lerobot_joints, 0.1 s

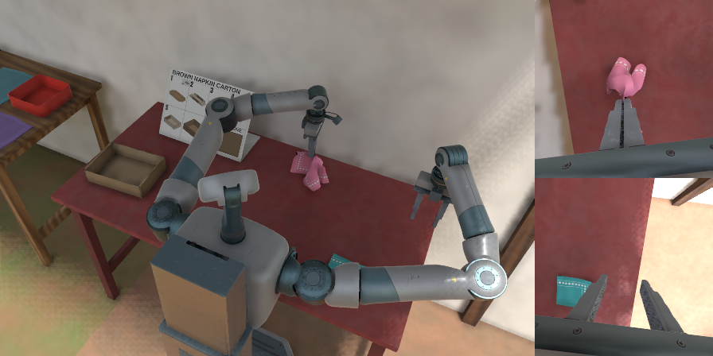R joints 114 71 -85 106 -71 115 -138, 476 -461 1030, -3 3 -100, -2 -100 -3, 59. L joints 105 10 -91 71 103 -96 -23, 678 4 959, 0 0 -100, -99 -11 0, 2. Torso joints 549. Base. Camera -620 -412 2158, 64 30 -70, 44 -90 2
{"right_j1.pos": 114.4, "right_j2.pos": 70.7, "right_j3.pos": -84.6, "right_j4.pos": 106.0, "right_j5.pos": -70.9, "right_j6.pos": 115.0, "right_j7.pos": -138.3, "right_grip.pos": 46, "left_j1.pos": 104.8, "left_j2.pos": 10.3, "left_j3.pos": -91.0, "left_j4.pos": 70.9, "left_j5.pos": 102.9, "left_j6.pos": -95.9, "left_j7.pos": -22.6, "left_grip.pos": 1, "t1.pos": 548.6, "forward.pos": 0.0, "left.pos": 0.0, "turn_left.pos": 0.0}

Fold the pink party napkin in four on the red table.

{"right_j1.pos": 116.2, "right_j2.pos": 68.1, "right_j3.pos": -89.1, "right_j4.pos": 102.4, "right_j5.pos": -65.9, "right_j6.pos": 112.8, "right_j7.pos": -133.7, "right_grip.pos": 46, "left_j1.pos": 109.0, "left_j2.pos": 9.4, "left_j3.pos": -90.9, "left_j4.pos": 67.6, "left_j5.pos": 106.3, "left_j6.pos": -98.8, "left_j7.pos": -13.7, "left_grip.pos": 0, "t1.pos": 548.5, "forward.pos": -0.2, "left.pos": 0.0, "turn_left.pos": 0.0}
